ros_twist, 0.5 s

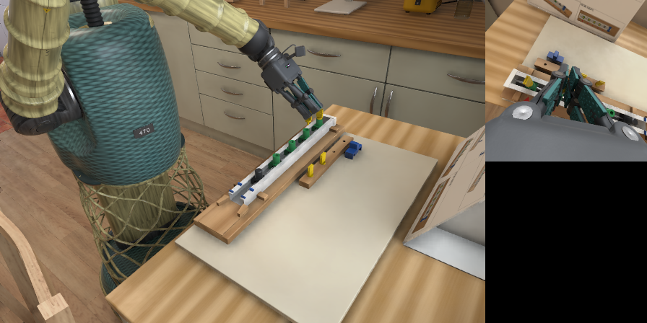R 521 332 145, 66 24 -71, 34 -94 0, 5. Base. Camera 1089 -270 587, -67 45 -59, 60 79 -8

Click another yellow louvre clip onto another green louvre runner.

twist: {linear: {x: -0.008, y: -0.003, z: -0.019}, angular: {x: 0.01, y: 0.01, z: -0.19}}
gripper: {position: 0.000}
cmd_vel: {linear: {x: 0.000, y: 0.000}, angular: {z: 0.000}}
